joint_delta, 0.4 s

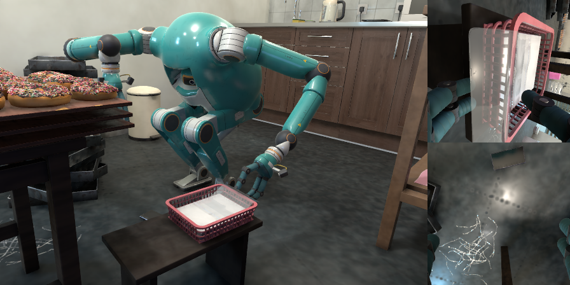R joints 123 41 -69 107 82 -96 3, 507 15 463, 0 0 -100, 0 100 0, 126, tips 0 -75 146, 12 74 147, -12 74 147. L joints -21 45 16 113 8 8 -143, 334 483 286, 82 -8 -57, 57 -6 82, 49, tips 0 34 146, 12 -33 146, -12 -33 147. Torso joints 30. Camera 1041 1014 722, -69 -65 -30, -70 72 4

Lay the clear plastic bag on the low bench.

L488499507509500500503485t500491500i500508501m500508501
